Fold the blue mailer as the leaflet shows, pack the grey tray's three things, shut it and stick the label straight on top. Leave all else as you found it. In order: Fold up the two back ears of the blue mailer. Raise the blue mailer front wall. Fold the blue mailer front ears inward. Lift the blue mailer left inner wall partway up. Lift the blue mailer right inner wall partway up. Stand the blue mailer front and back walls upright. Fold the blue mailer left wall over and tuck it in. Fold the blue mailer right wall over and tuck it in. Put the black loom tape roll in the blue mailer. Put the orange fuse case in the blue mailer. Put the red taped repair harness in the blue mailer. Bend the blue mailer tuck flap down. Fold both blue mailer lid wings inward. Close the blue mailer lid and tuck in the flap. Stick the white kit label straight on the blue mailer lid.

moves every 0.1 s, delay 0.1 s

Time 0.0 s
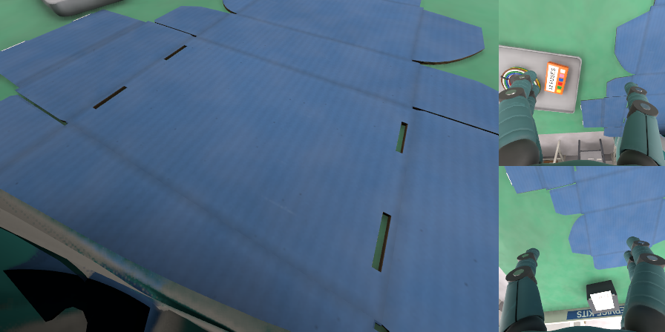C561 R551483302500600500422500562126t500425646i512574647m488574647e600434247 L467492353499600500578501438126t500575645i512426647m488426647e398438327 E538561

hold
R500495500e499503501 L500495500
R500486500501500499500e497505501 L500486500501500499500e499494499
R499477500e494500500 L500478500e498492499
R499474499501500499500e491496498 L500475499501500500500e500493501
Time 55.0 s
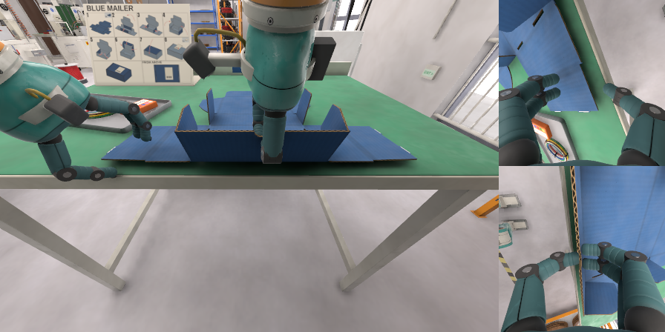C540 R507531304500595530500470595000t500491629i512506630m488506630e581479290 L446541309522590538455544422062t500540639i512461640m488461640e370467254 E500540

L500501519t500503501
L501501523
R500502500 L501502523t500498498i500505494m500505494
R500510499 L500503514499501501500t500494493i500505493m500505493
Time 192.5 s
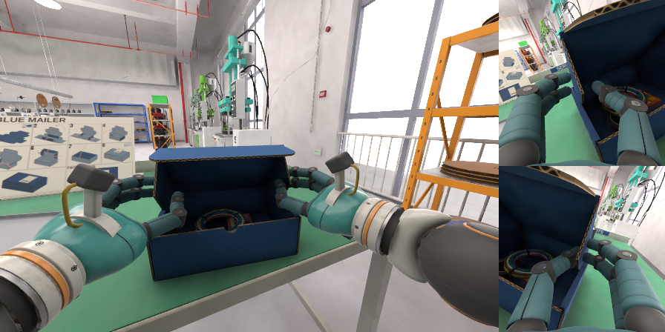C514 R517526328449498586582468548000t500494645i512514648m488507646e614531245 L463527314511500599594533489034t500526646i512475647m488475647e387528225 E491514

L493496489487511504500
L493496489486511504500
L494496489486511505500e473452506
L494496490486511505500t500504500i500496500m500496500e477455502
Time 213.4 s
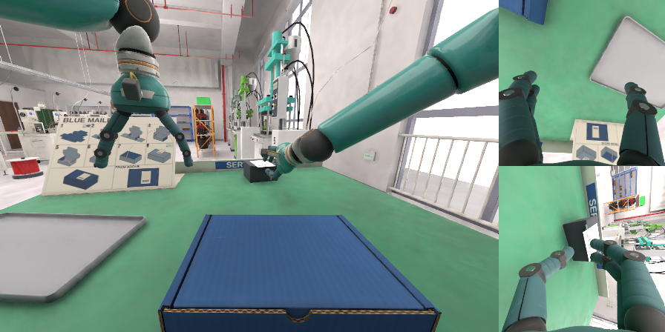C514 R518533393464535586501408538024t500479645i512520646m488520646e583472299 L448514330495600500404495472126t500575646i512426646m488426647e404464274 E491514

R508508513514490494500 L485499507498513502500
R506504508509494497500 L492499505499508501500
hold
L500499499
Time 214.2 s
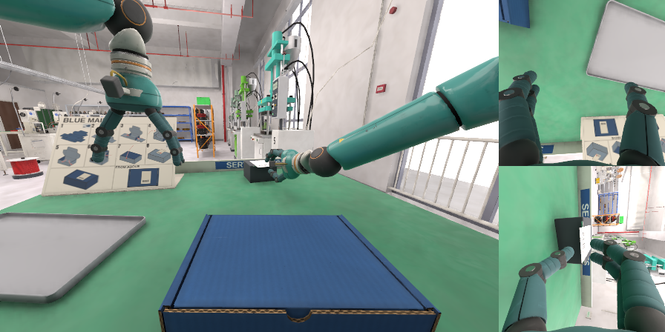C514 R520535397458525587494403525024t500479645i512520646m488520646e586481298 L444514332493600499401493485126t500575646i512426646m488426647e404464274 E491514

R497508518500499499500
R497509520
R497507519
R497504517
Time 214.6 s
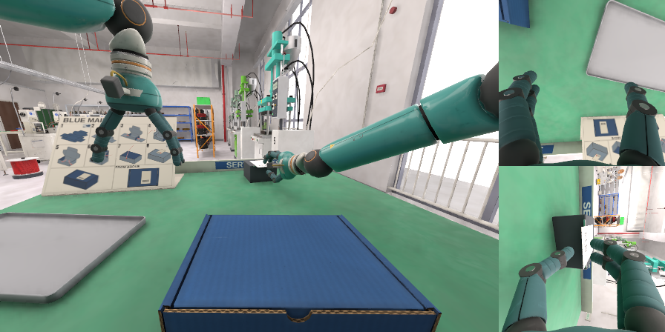C514 R519538406457525587493403525024t500479645i512520646m488520646e579489298 L444514332493600499401493484126t500575646i512426646m488426647e404464274 E491514

R497502513 L500500500
R498501507
hold
hold
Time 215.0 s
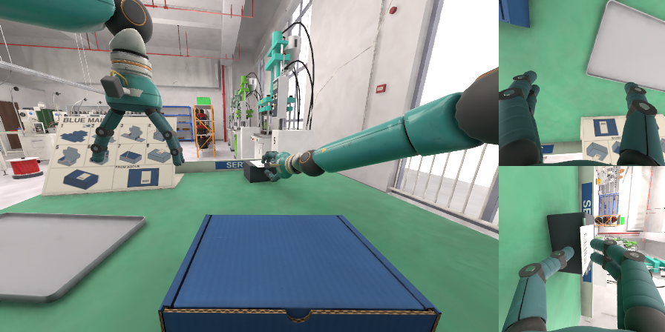C514 R518539409457525587493403525024t500479645i512520646m488520646e574493298 L444514332493600499401493484126t500575646i512426646m488426647e404464274 E491514

R500500500t500504500i500497500m500497500
Ri500496500m500496500
Rt500504500i500496500
Rt500504500i500496500m500496500
Rt500504500i500496500m500496500
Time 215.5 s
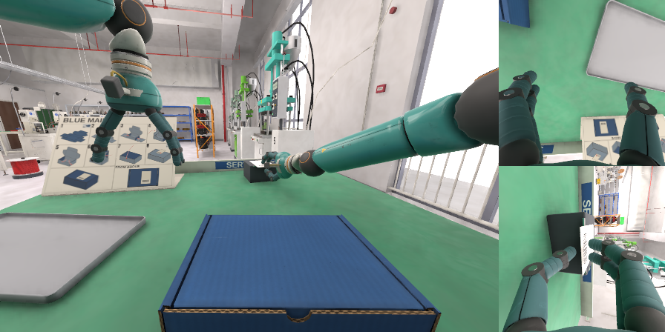C514 R518539409457525587493403525016t500483645i512516646m488517646e574494298 L444514332493600499401493484126t500575646i512426646m488426647e404464274 E491514

Rt500504500i500496500m500496500
Rt500504500i500496500m500496500
Rt500504500i500496500m500496500
Rt500504500i500496500m500496500
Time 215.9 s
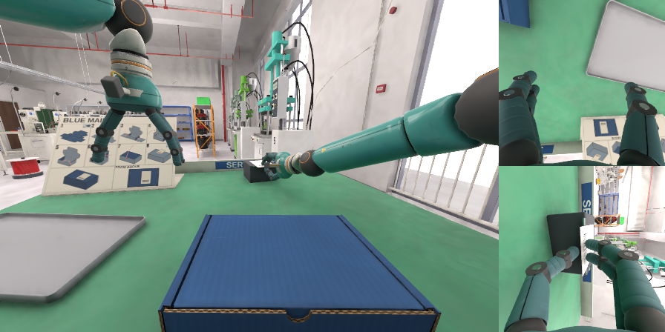C514 R518539409457525587493403525006t500488645i512512646m488512646e574494298 L444514332493600499401493484126t500575646i512426646m488426647e404464274 E491514

Rt500504500i500496500m500496500
Rt500504500i500496500m500496500
Rt500503500i500495500m500501500
Rt500501499i500499499m500499499
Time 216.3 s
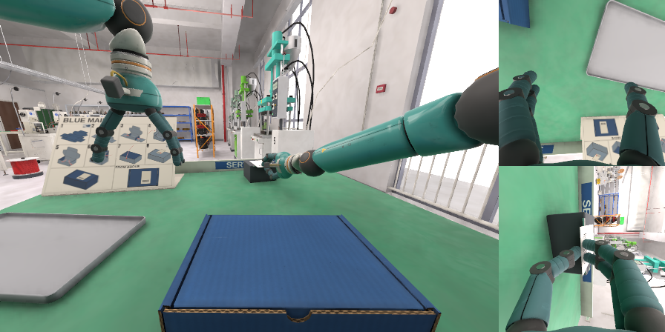C514 R518538409457525587493403525000t500492646i512508647m488509647e574493298 L444514332493600499401493484126t500575646i512426646m488426647e404464274 E491514

Rt500505497i500497498m500496498
Rt500508496i500495497m500493498
Ri500494498
Ri500494498m500494498
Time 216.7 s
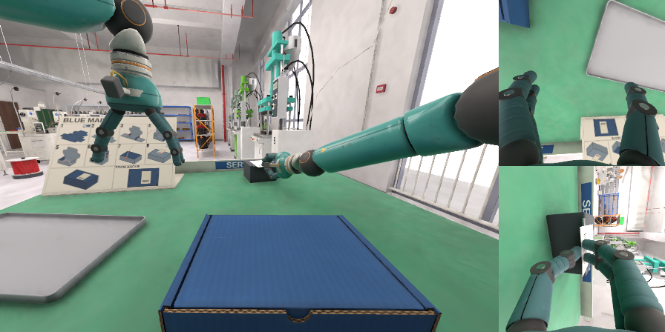C514 R518538409457525587493403524000t500493645i512508646m488509646e574493298 L444514332493600499401493484126t500575646i512426646m488426647e404464274 E491514

hold
hold
hold
R501493498
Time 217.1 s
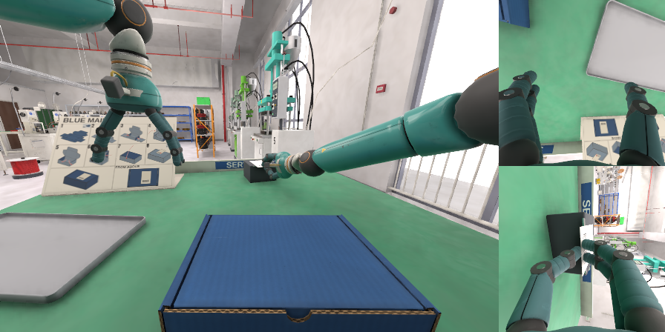C514 R518538409457525587493403524000t500493645i512507646m488508646e574494298 L444514332493600499401493484126t500575646i512426646m488426647e404464274 E491514

R501484496
R502477495t500508497m500494498
R503472494t500507497i500494498
R502466495
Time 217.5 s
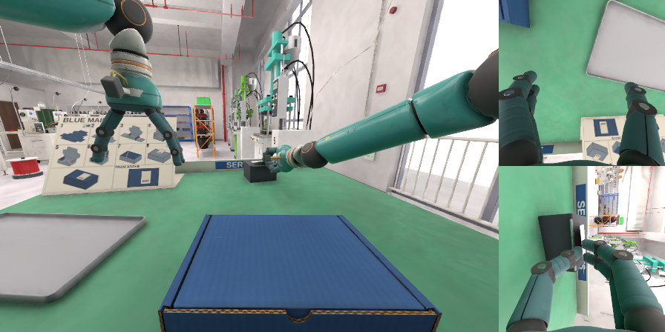C514 R518529407457525587493403524000t500494645i512507646m488508646e579483299 L444514332493600499401493484126t500575646i512426646m488426647e404464274 E491514

R501466495
R501478497
hold
R500500500
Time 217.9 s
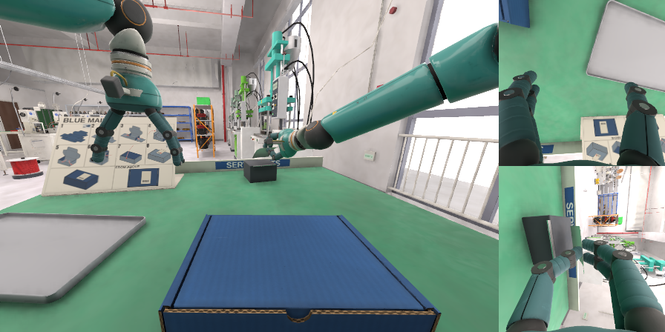C514 R519520406457525587493403525000t500494645i512507646m488508646e582474299 L444514332493600499401493484126t500575646i512426646m488426647e404464274 E491514

hold
hold
hold
B496500498
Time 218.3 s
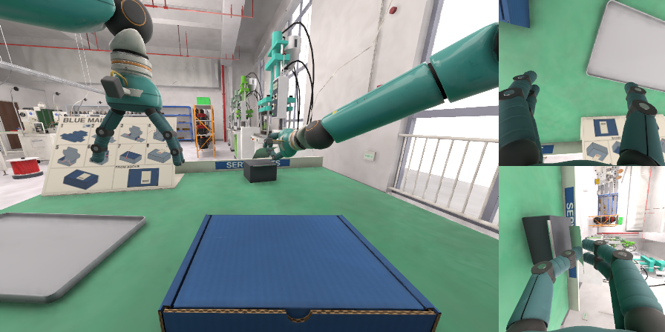C514 R519520406457525587493403525000t500494645i512507646m488508646e582474299 L444514332493600499401493484126t500575646i512426646m488426647e404464274 E491514

B485498491
B470496481
B456495473
B448495468
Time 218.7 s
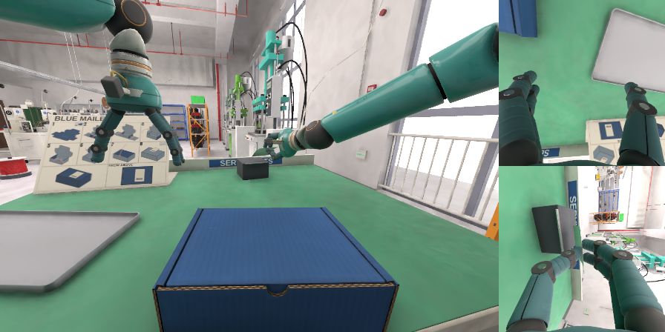C514 R519520406457526587493403525000t500494645i512507646m488508646e582473299 L444514332493600498401493484126t500575646i512426646m488426647e405464273 E491514

B445495466
B448495468
B456496473
B469497481
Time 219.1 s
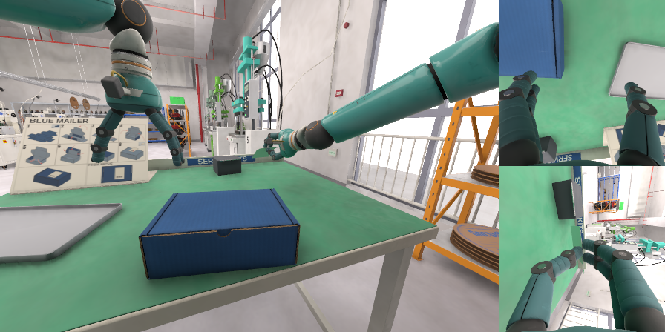C514 R519519406457525587493403524000t500494645i512507646m488508646e582474300 L444513332493600499401493484126t500575646i512426646m488426647e404464274 E491514

B485498490
R498503504
hold
hold
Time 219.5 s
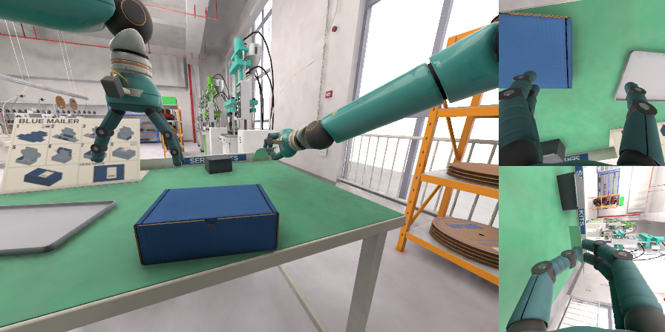C514 R519520406457526587493403525000t500494645i512507646m488508646e582474299 L444514332493600498401493484126t500575646i512426646m488426647e404464273 E491514

hold
hold
L500500500
hold
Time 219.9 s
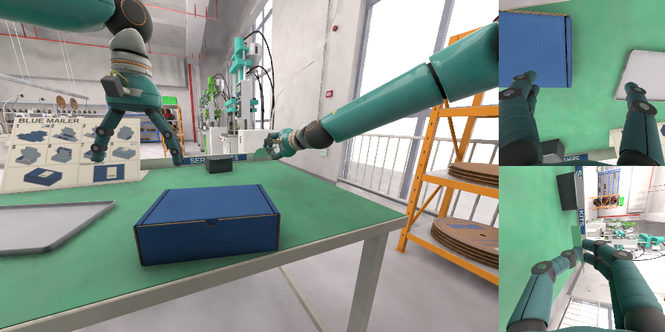C514 R519520406457525587493403525000t500494645i512507646m488508646e582474300 L444514332493600499401493484126t500575646i512426646m488426647e404464274 E491514

hold
hold
R499499496
R491496480500501500500 L502501501
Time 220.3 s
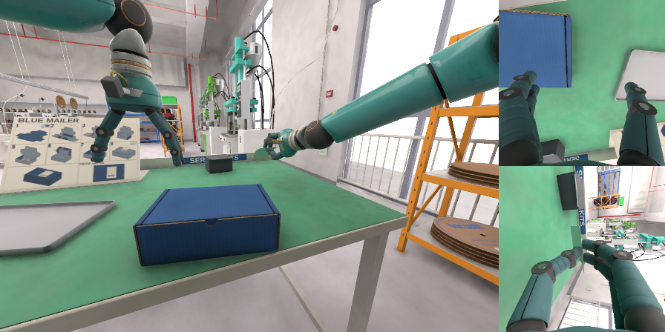C514 R519520405457525587493403525000t500494645i512507646m488508646e582473299 L444514332493600499401493484126t500575646i512426646m488426647e404464274 E491514

R484492461500502500500t500506497i500494497m500493497 L504502502
R481491452500502500500e508471496 L505501502
R482493451500502500500e505476497 L505501502
R481494452500502500500e502482498 L504501502
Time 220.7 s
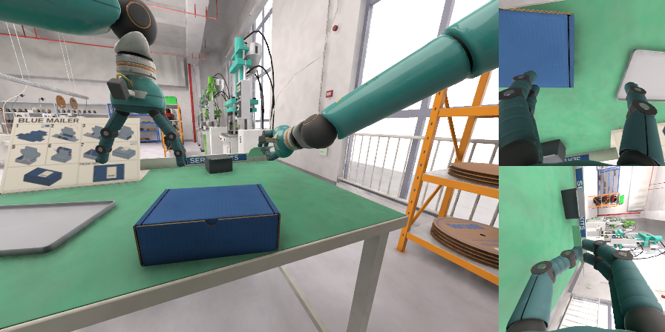C514 R512516389459525588493403525000t500494645i512507646m488507646e585464298 L446514333493600499401493484126t500575646i512426646m488426647e406464275 E491514

R480496452500502500500e499488499 L504502502
R480495452500502500500e495491500 L505500502
R480498451500502500500e492494501 L505501502
R480499451500502500500e488498503 L505502502
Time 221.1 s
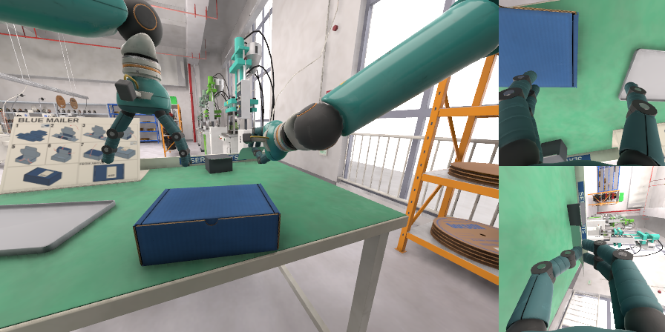C514 R503515364462525589494403525000t500494645i512507646m488507646e584458298 L448515334493600498401493484126t500575646i512426646m488426647e408464276 E491514

R480499451500502500500e484501505 L505502502
R480502452500502500500e479504506 L504503502
R480502452500502500500e474507507 L504501503
R480503452500502501500e469510506 L505500503
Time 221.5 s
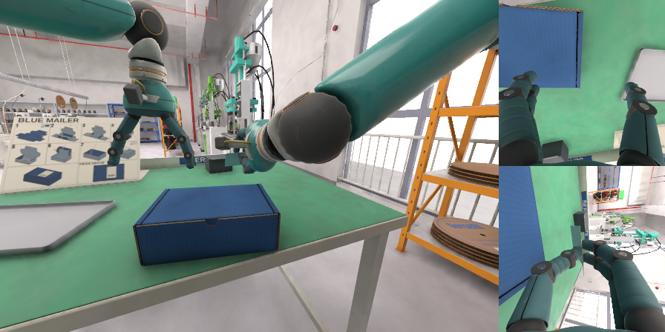C514 R494515342465525590495403525000t500494645i512507646m488507646e575459300 L450515335493600499401493484126t500575646i512426646m488426647e410464277 E491514

R481508454500502500500e467515506 L505502502
R486513464498502500500e472517504 L505500502
R492522476495502499500e481518503 L506503502
R497520488490501498500e494509501 L516504504
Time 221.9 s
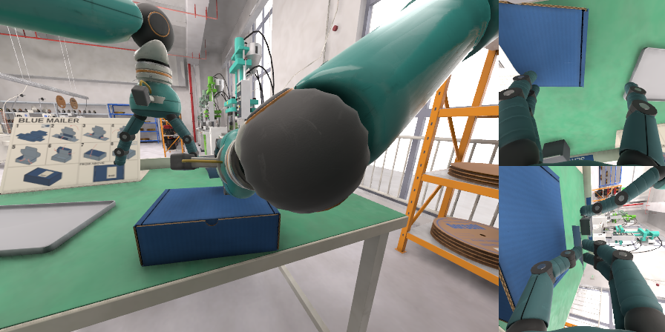C514 R488520327467528590495404528000t500494645i512507646m488507646e565464302 L452516336493600498401493484126t500575646i512426646m488426647e412465278 E491514

R500517496485500498500e506498499 L526503506
R501516498483500497500e510493499 L531506506
R501514498483500497500e509493499 L530506506
R500509498489500499500e506496500 L518504504
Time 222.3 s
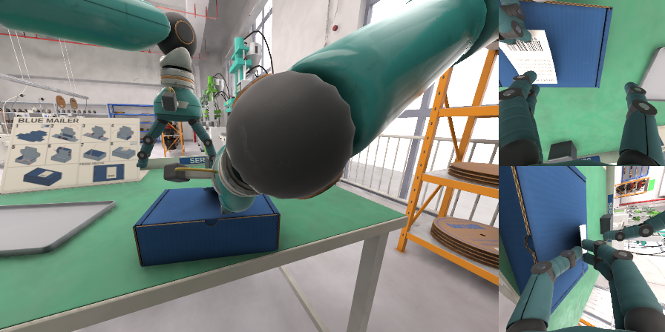C514 R488529324470551581492414551000t500494645i512507646m488507646e566464302 L465519339493600498401493484126t500575646i512426646m488426647e423466281 E491514

hold
L499499500501499500500
hold
L500501500500500500500
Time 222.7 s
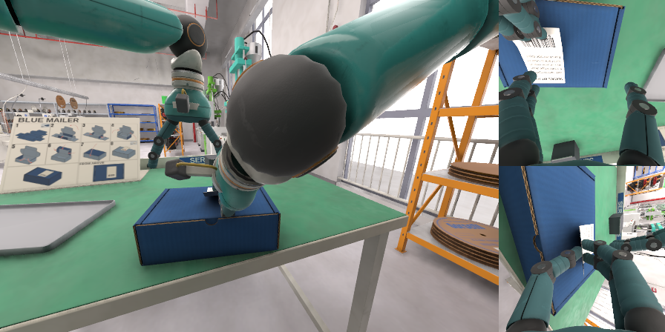C514 R488529324470553579492416554000t500494645i512507646m488507646e567464302 L466518339493600499402493484126t500575646i512426646m488426647e424466282 E491514

hold
hold
R499496498
R498493496500501500500
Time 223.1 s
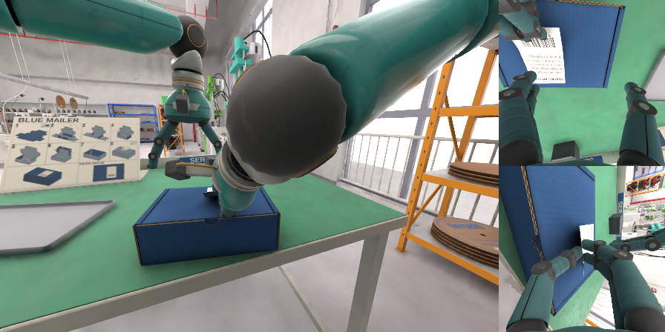C514 R488529324470553579492416554000t500494645i512507646m488507646e567463302 L466519339493600499402493484126t500575646i512426646m488426647e424466282 E491514

R498498494500502500500
R498505493500502500500
R498505495
hold
